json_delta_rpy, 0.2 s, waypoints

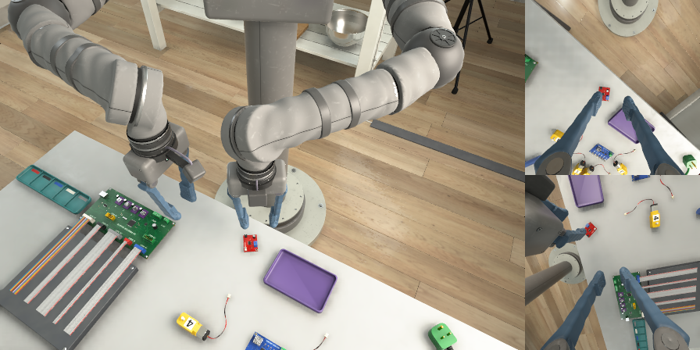R 598 -112 152, 3 7 -100, 91 -42 -1, 30. L 574 32 80, -1 1 -100, -15 99 1, 42. Camera 957 89 724, -61 -8 -79, -11 99 -1

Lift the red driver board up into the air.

{"right": {"position": {"x": 33.4, "y": 0.8, "z": -26.0}, "rotation": {"roll": 1.6, "pitch": -1.6, "yaw": -23.0}}, "left": {"position": {"x": 20.3, "y": -12.7, "z": -31.0}, "rotation": {"roll": -0.4, "pitch": -0.9, "yaw": 0.9}}}
